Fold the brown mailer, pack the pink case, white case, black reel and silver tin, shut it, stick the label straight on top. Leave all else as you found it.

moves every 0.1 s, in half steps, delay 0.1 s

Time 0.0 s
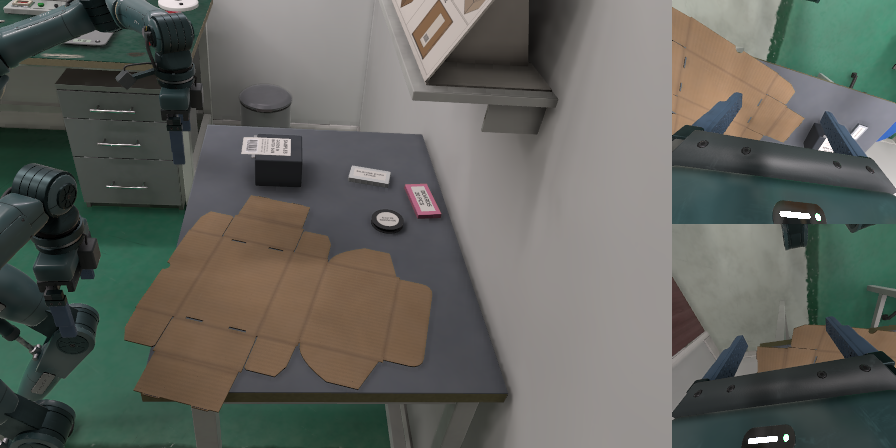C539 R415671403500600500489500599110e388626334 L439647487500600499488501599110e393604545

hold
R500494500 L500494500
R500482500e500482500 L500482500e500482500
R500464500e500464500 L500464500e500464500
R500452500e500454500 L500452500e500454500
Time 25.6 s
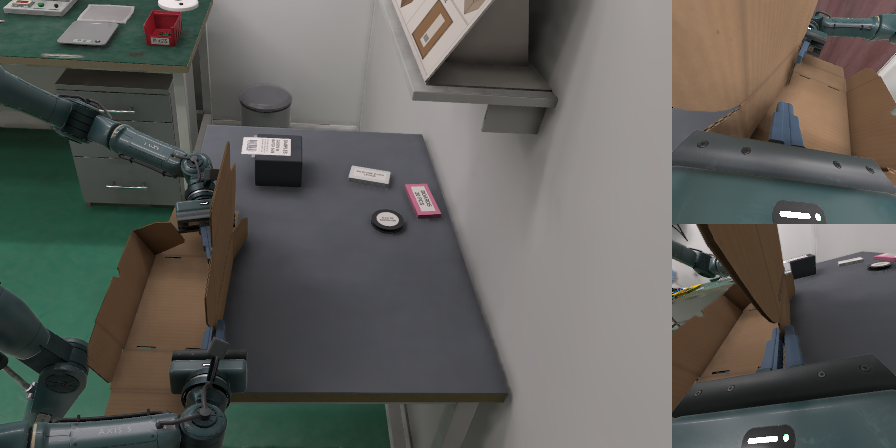C539 R465686409492516598600500508005e399659338 L458687450528531409405500470000e373661526

L449504573506502496500
L446504575531524478500
L457502558560548459540
L462500548576558448540
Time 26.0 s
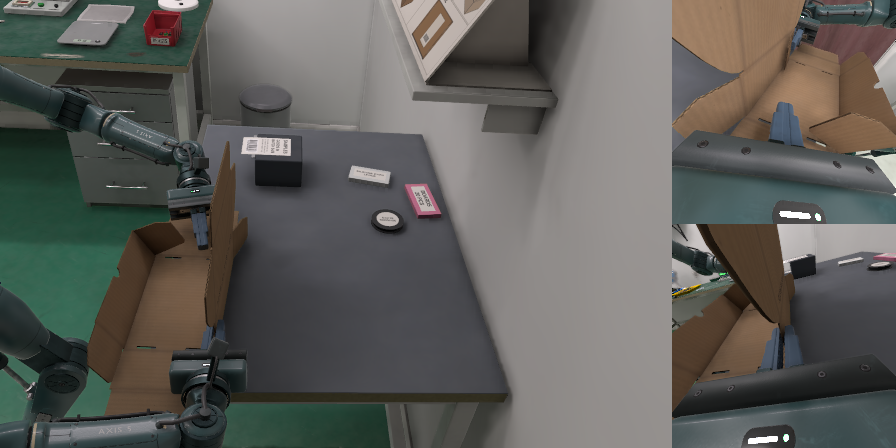C539 R465686409492516598600499508005e399659338 L452687460527534410404504472000e367657534

L458494544579560446540
L456484532580560448536
L457474518578562448500
L470462503578560448500
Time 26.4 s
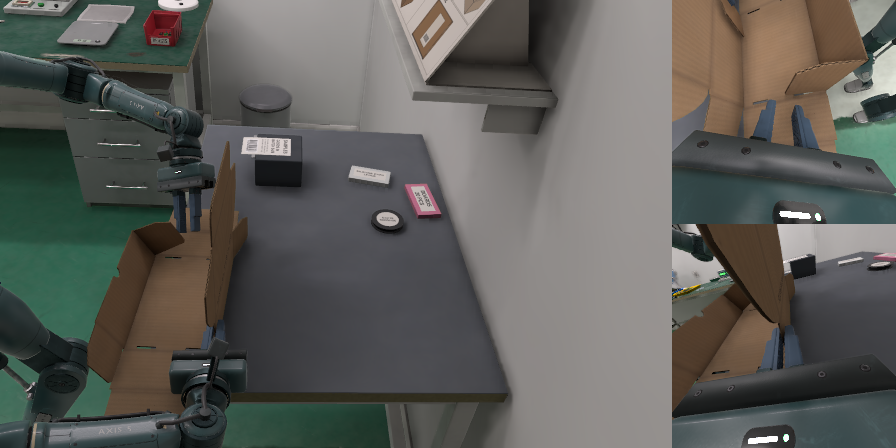C539 R465686409492516598600499508005e399659338 L441685470513576436415542533028e370644542

L488454491577560446500
L505454472577560446500
L514462461576558448500
L514474457568552455500
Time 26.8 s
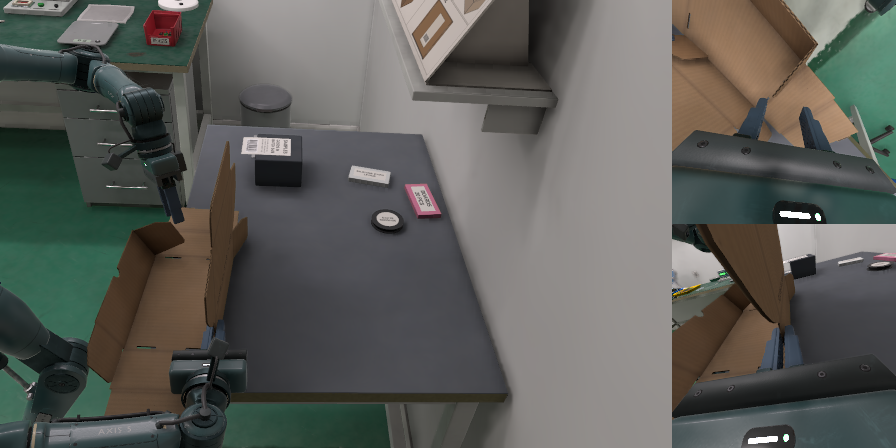C539 R465686409492516598600499508005e399659338 L437676467527594478458532585046e380638540

L510486459556542461500
L507496476533524476500
hold
hold
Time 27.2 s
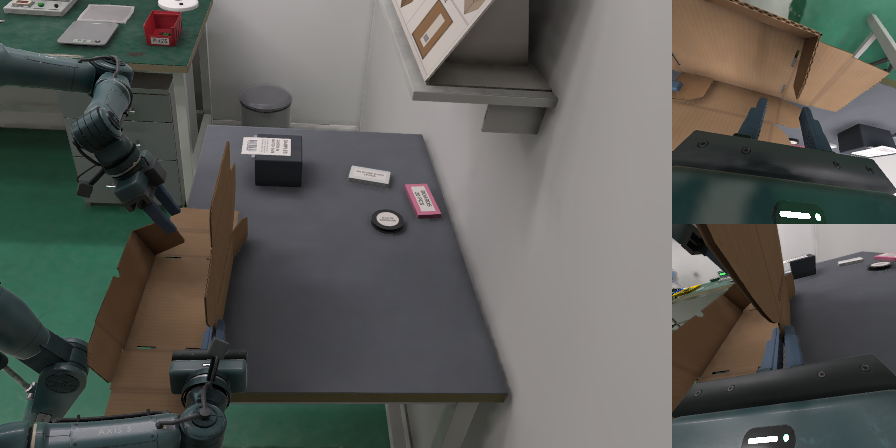C539 R465686409492516598600500508005e399659338 L439672460549587503491502600046e393637529

L502502500
R500518502496500500490 L502500504494496504460
R500522504 L507496528473474519460
R500524502 L513492555452450534460
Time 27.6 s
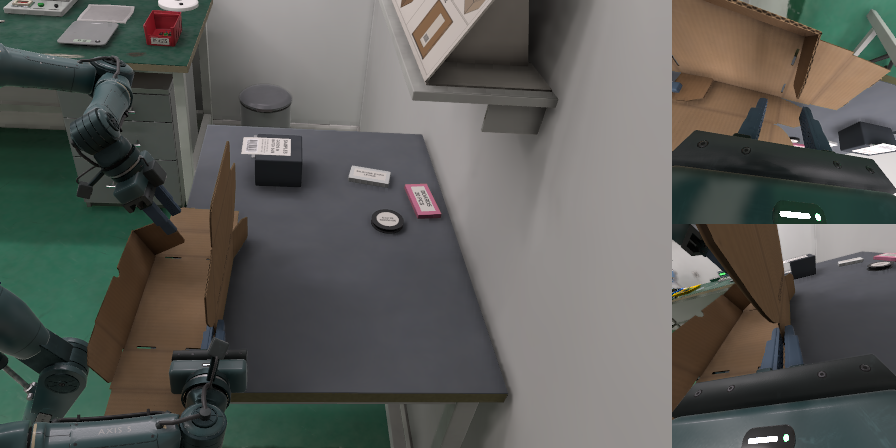C539 R465686409492516598600500508005e399659338 L439672460550587504492500600046e393637529

R500526502 L519494567438436543463
L525496567436434543500
L535502560436434543500
L543510556436434543500
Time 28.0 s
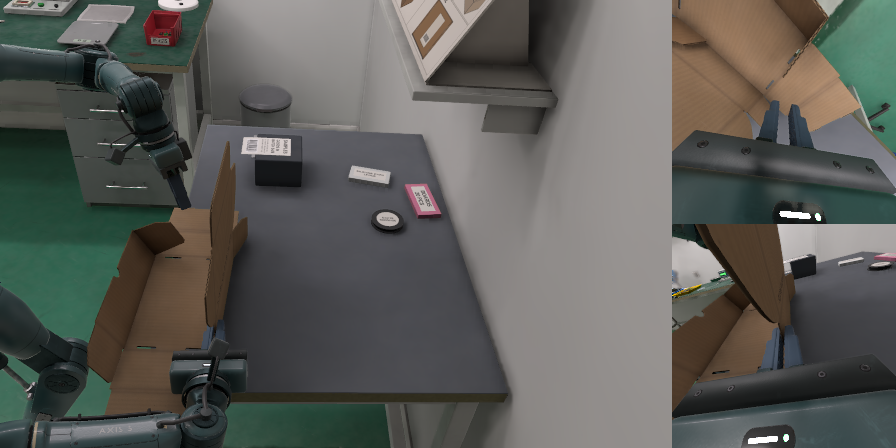C539 R465686409492515598600500508004e400659338 L442671472527595482448530580010e382635539

L548516550436436543500
L554520545436436543500
L558524537436434543500
L561528529436436543500
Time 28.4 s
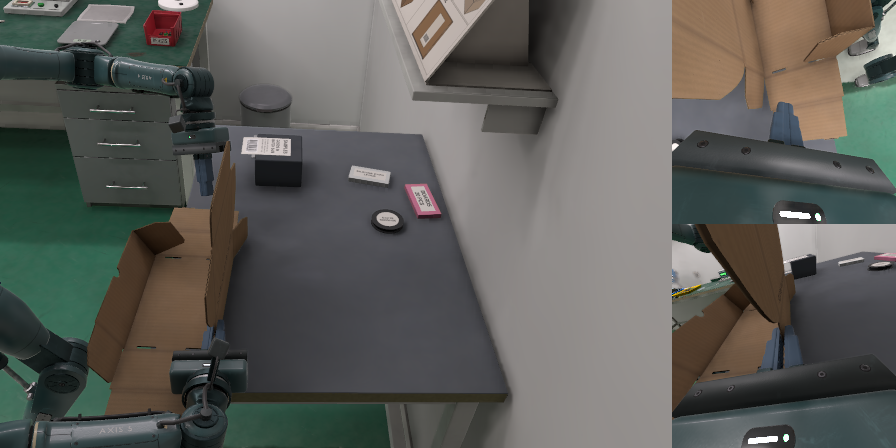C539 R465686409492515598600500508004e400659338 L450672482516586452414536536000e376638542

L563530521438436543500
L567532511444442539500
L568532501465462524500
L566532493486486509500
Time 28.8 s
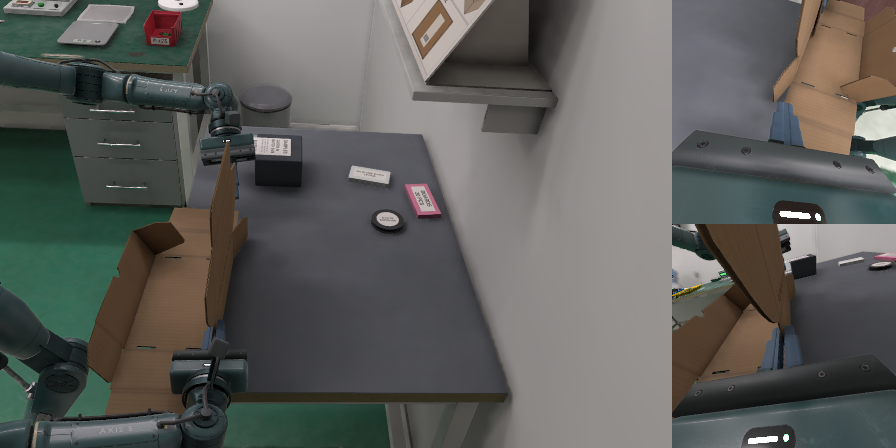C539 R465686409492515598600500508004e400659338 L463678488522562425403509479000e377646537

L555530477498500500500
L540528464498504498500
L519522447494506496500
L499516440490508496500
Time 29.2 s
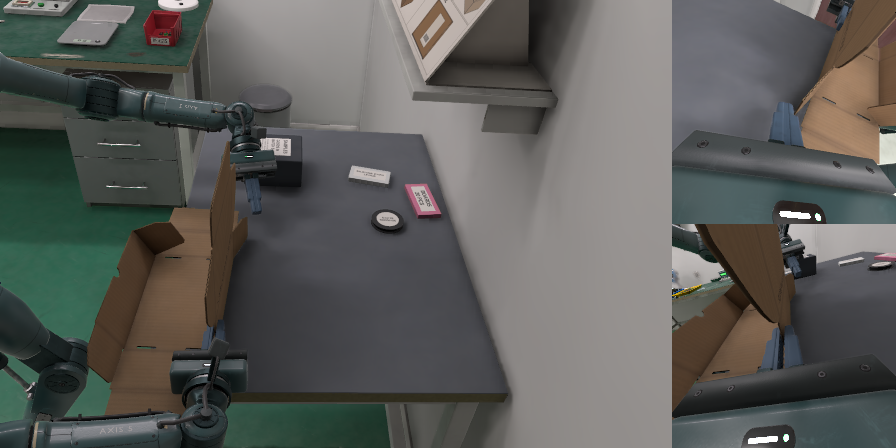C539 R465686409492515598600500508004e400659338 L476684484525554420405500470000e387648527

L473510445488506497500
L452506460486502497500
L433504479484500497500
R500526504 L423506472482502497500
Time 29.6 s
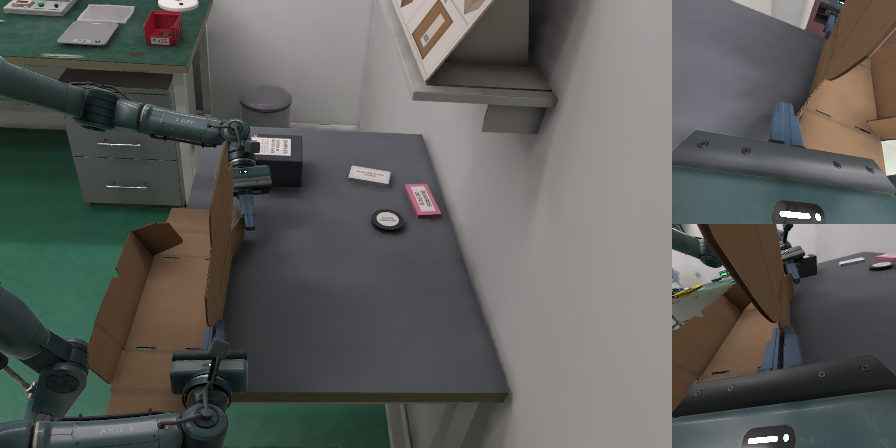C539 R465686409491515598600499509004e400659339 L471686475525547415404500472000e384653526

L426506452482504495500
L439508435482506495500
L454508412484508499500
L484504419
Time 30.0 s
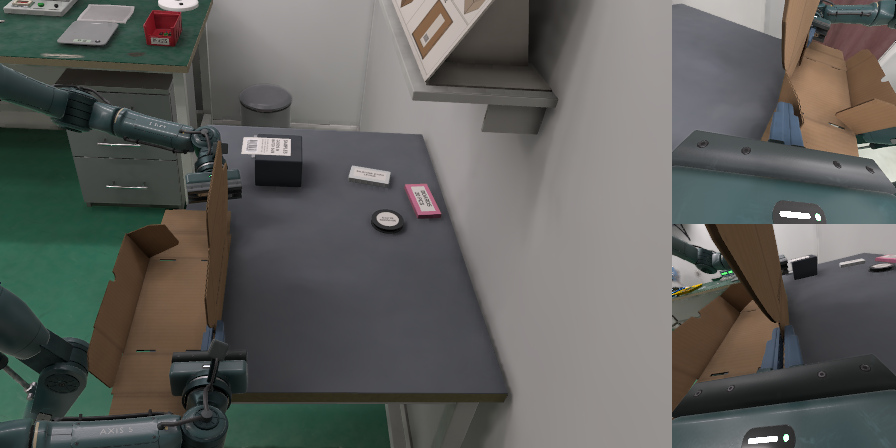C539 R465686408491515598600499509004e400659339 L456686468525535410404501474000e370659531

R500526506494504502500 L507502430496502500500
L525502441
L532504458
L531504480
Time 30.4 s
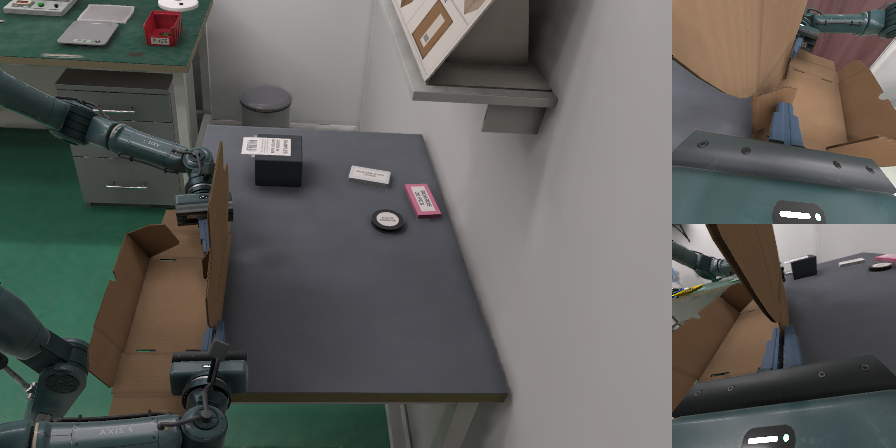C539 R465686408491515599600499509004e400659338 L456686452524531408403500475000e372663525

L524504495
L512502505
L484504541
L456506576506502496500
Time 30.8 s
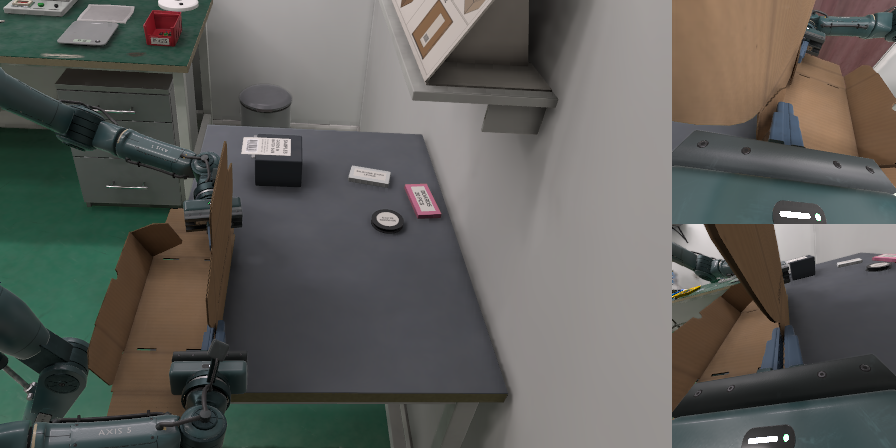C539 R465686409493515599600500508004e399659338 L460687450523531408403500475000e376663522

L450506581531524476500
L461504562558548455540
L466500550571558444540
L462494546575560444540
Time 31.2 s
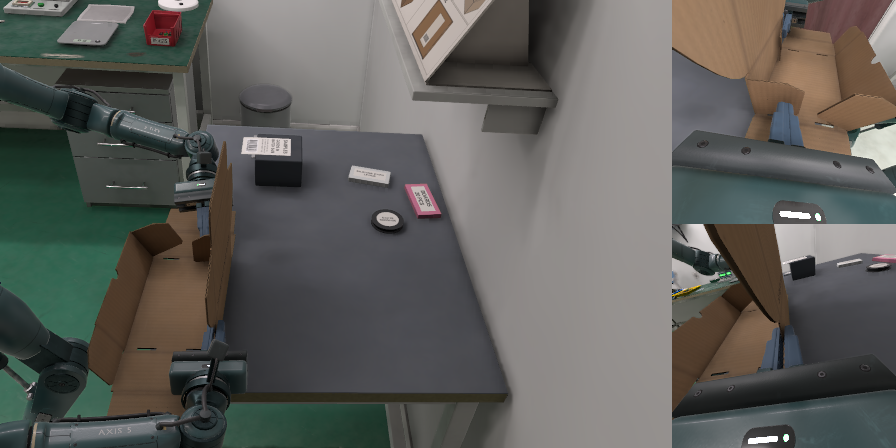C539 R465686409492515599600499508004e399659338 L451687464515547413402520494000e371656532

L456484536575560444538
L457474522575560444500
L470464505575560444500
L490454490575560444500
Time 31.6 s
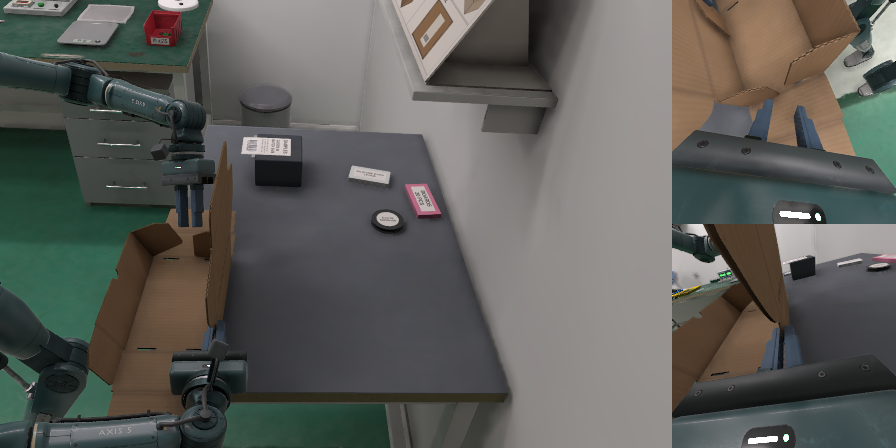C539 R465686409492515599600499508004e399659338 L443684471510580440422543545031e372644541

L505454472575560442500
L512462459573560444500
L512476457564552451500
L508488462552542459500
